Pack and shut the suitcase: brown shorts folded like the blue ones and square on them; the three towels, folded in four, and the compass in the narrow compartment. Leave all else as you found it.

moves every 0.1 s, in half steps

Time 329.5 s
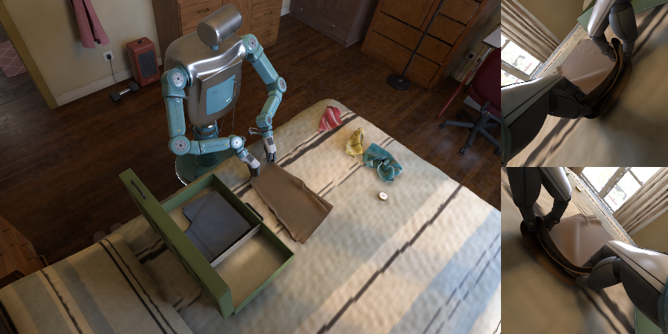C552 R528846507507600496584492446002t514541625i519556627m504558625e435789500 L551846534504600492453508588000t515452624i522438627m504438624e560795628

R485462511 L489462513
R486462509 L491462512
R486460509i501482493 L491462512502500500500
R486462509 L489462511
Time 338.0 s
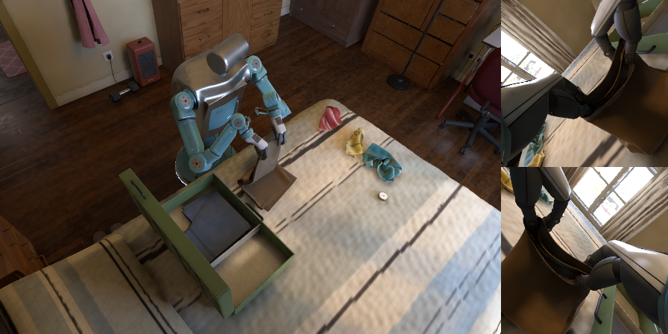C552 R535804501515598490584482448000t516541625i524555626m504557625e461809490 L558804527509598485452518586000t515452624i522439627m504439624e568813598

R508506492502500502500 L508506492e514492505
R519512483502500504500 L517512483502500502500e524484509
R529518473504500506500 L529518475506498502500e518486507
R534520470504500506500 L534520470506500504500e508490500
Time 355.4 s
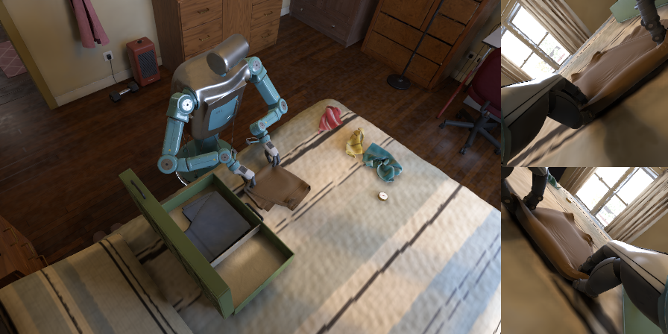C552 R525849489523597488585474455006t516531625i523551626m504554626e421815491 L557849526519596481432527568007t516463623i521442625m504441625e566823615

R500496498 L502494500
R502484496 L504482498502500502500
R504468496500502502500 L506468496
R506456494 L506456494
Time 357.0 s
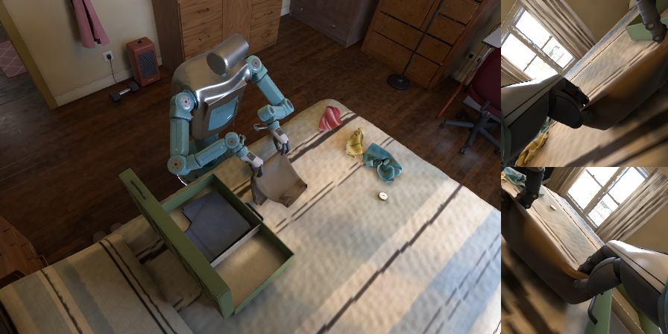C552 R532815482521597487582475449005t516532625i523551626m504553625e437805482 L564815519518597482431525568005t516463623i522444625m504443625e572811600

R504484496500502500500 L504484496t501484494
hold
R500500500
hold
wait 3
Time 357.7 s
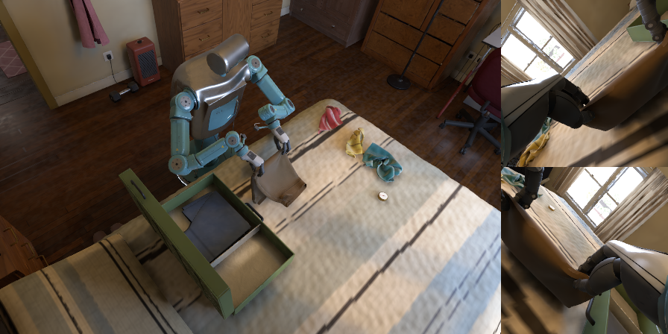C552 R532813482521597487582475448005t516532625i523551626m504553625e438804481 L565813519518597482431525568005t516463623i522444625m504443625e573809598

R500486498 L502486498
R502470498498500500500 L504470496500502500500
R506452496498502498500 L508452494498502498500
R508442496498504498500 L510442495498502498500
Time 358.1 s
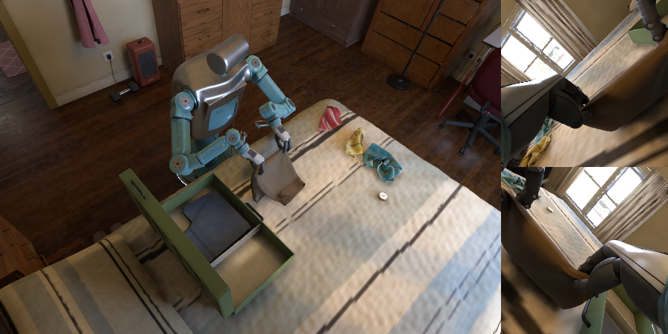C552 R533808482522597486581474448005t516532625i523551626m504553625e441802480 L566808518518597481432526569005t516463623i522444625m504443625e573806596

R508436494498504498500 L512438493496502498500
R508436494498502498500 L512436491496504498500
R508436496498502498500 L512436493
R508438496498504498500 L510438493498502496500e519448485
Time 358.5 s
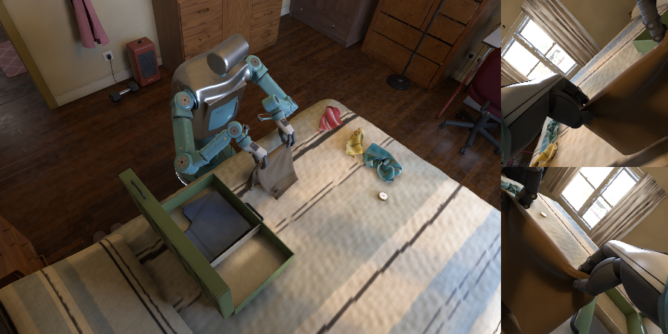C552 R535794480523596484580472447005t516532625i523551626m504553625e448796478 L568794516519596479434528569005t516463623i522444625m504443625e575799592

R508438498498506498500 L512440491496504496500e526440493
R506440502498508496500 L519440487496508496500e522448495
R504444510498512496500 L525444483498512494500e516460497
R503448514500518496500 L529448479498516492500
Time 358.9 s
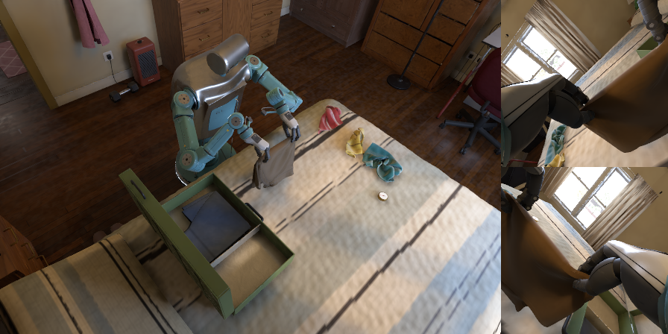C552 R536782481524595482576470442005t516532625i523551626m504553625e455789477 L572782513522595477439532572005t516463623i522444625m504443625e579789590

R503450518500520496500e536452498 L531450478498518490500
R503452520500520496500e530440493 L531450476498520490500
R501450520500520496500e528436495 L531450476498520492500
R503452520500520498500e530436501 L531452476498520492500
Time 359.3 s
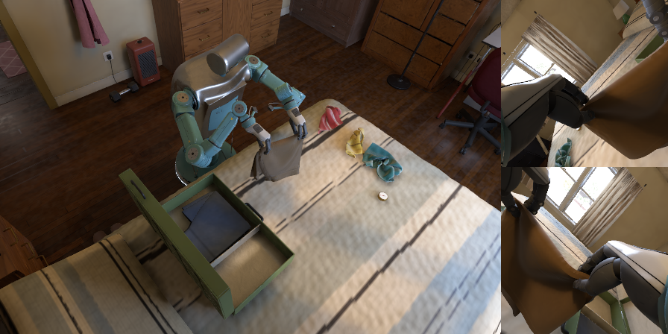C552 R537772485524595479565468431005t515532625i523551626m504553625e462778476 L579772508524593473452535580005t517463623i522444625m504443625e582782590

R507460522500520498500e526432503 L529460475498520492500
R513472527500520498500e520420503 L527472475498520492500
R515478527500520496500e512410505 L527478473498520492500
R515476529500520496500e511406511 L527478471498522492500
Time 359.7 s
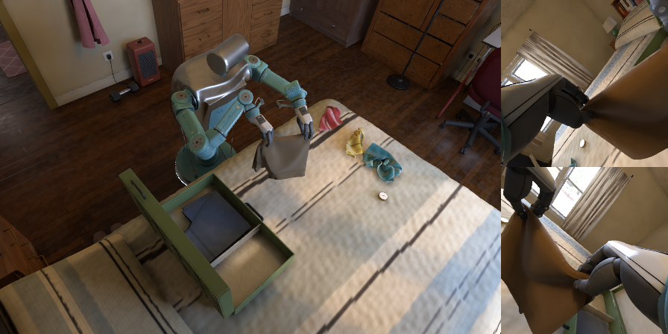C552 R539765490523594475553467422005t515532625i523551626m504553625e467761477 L585765502525592469466538586005t517463623i522444625m504443625e583777590

R513476529500520496500e513410519 L525476473498522492500
R515478529500522498500e517412527 L525480473498522494500
R517482529500522498500e520420533 L523482473496522494500
R519486529500520498500e522430537 L519488473498522494500
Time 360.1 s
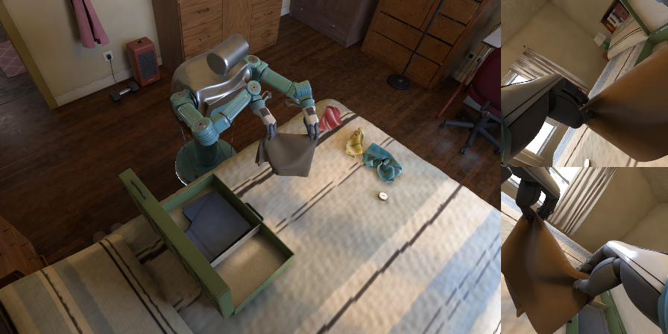C552 R542761495521594472541465416005t515532624i523551626m504553625e471743483 L589761497524591465480540590005t517463623i522444625m504443625e583773589

R523488529502520498500e528440541 L515490473498522494500
R524490531502520498500e534446550 L513490475496522494500
R524492533500520498500e533452552 L513492477496522494500
R522492531500520498500e529454554 L513492477498522494500
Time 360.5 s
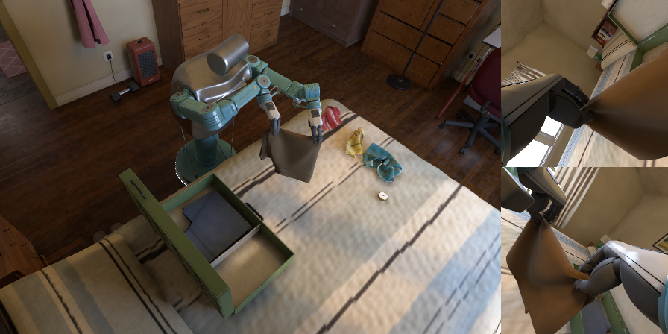C552 R547759501517594469528466410005t514532624i523551626m504553625e477731493 L593759491522589460497541591005t517463623i522444625m504443625e582770588

R519490525500518498500e526462549 L509492478498518494500
R513492519500512500500e520476537 L507496484498512496500
R507496510500506500500e511490519 L504498490498506498500
L502498496
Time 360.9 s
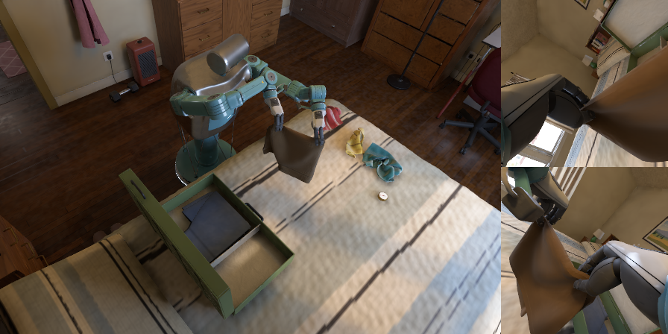C552 R550758506514593467517465408005t514532624i523552626m504553625e482726501 L594758487520588457509542590005t517463623i522444625m504443625e581768586

R498500502
L500500500500500500500
hold
hold
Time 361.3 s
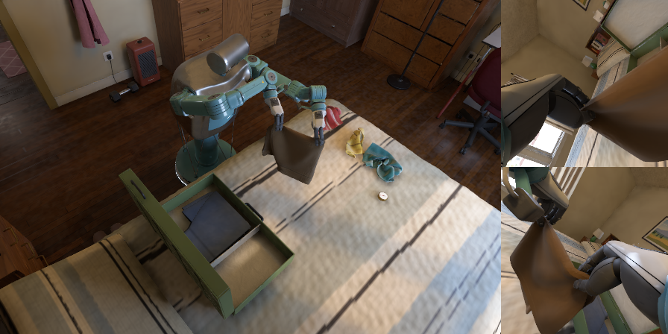C552 R550758506514593467516465408005t514533624i523552626m504553625e482726501 L594758487520588457510542590005t517463623i522444625m504443625e580768585

hold
hold
hold
hold
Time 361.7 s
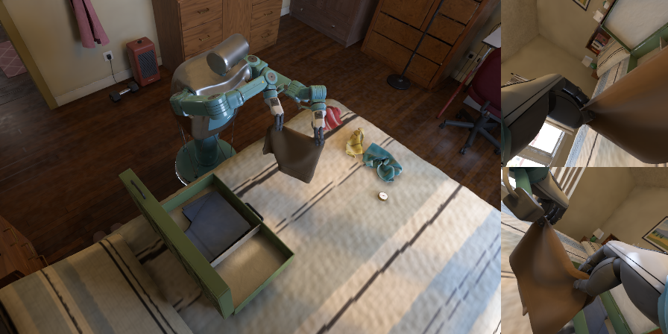C552 R550758506514593467516465408005t514533624i523552626m504553625e482726501 L594758487520588457510542590005t517463623i522444625m504443625e580768585

hold
hold
hold
hold
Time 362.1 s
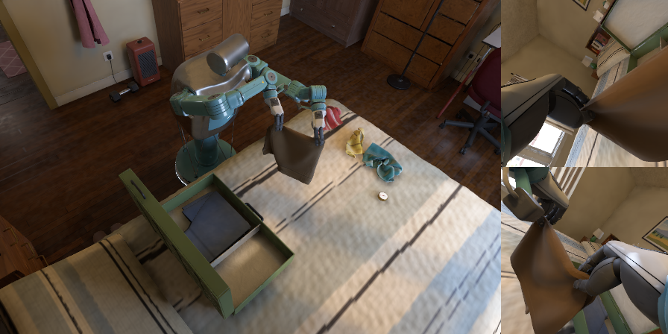C552 R550758506514593467516465408005t514533624i523552626m504553625e482726501 L594758487520588457510542590005t517463623i522444625m504443625e580768585

hold
hold
hold
hold
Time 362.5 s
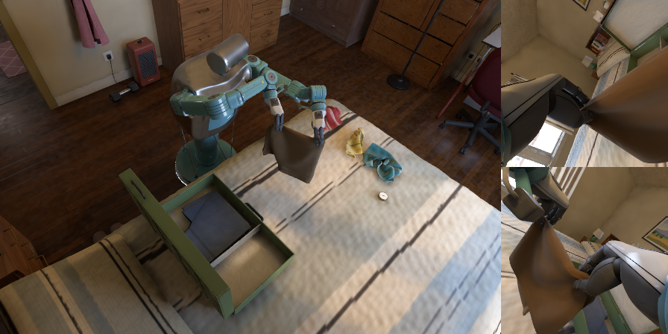C552 R550758506514593467516465408005t514533624i523552626m504553625e482726501 L594758487520588457510542590005t517463623i522444625m504443625e580768585

hold
hold
hold
hold
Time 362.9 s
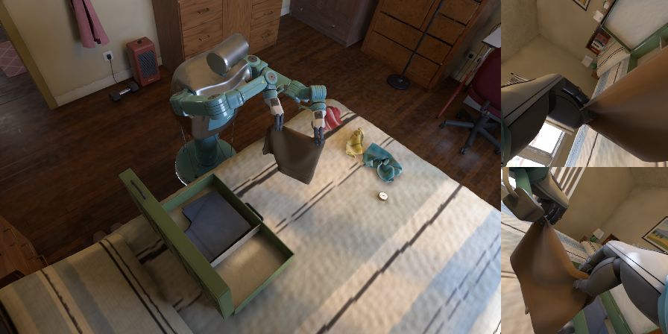C552 R550758506514593467516465408005t514533624i523552626m504553625e482726501 L594758487520588457510542590005t517463623i522444625m504443625e580768585

hold
hold
hold
hold
